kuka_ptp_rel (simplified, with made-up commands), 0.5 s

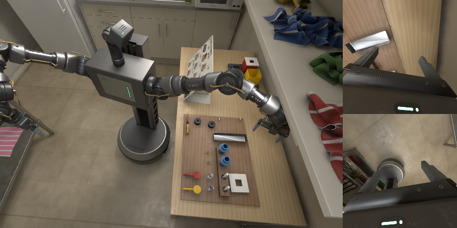R joints 137 33 -129 103 -72 35 152, 511 -302 153, 0 0 -100, 0 -100 0, 110. L joints 1 124 -61 51 -62 63 35, 115 860 164, 1 0 -100, 23 97 1, 110. Torso joints 611. Base. Camera 655 508 949, -52 -17 -84, -34 94 2

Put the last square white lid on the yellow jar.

R: PTP_REL {A1 -0.03, A2 0.00, A3 -0.03, A4 -0.05, A5 0.01, A6 0.00, A7 -0.06}
L: PTP_REL {A1 -4.52, A2 0.94, A3 9.65, A4 7.46, A5 4.59, A6 -5.21, A7 -4.02}
